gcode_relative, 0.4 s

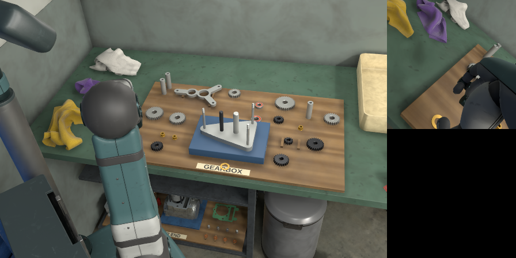R 227 437 61, -14 10 -98, 60 80 -1, 28, tips 16 16 108, 16 75 108, 6 44 75. Base. Camera -69 -478 930, 37 64 -67, 83 -55 -7

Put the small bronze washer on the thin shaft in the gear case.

G91 G1 X1.4 Y-7.5 Z-24.9 A0.7 B1.3 C-2.9 S20.7
M100 (thumb) -0.2 -0.9 -0.1
M100 (index) 0.0 -0.4 -0.5
M100 (middle) 0.0 0.0 -1.1
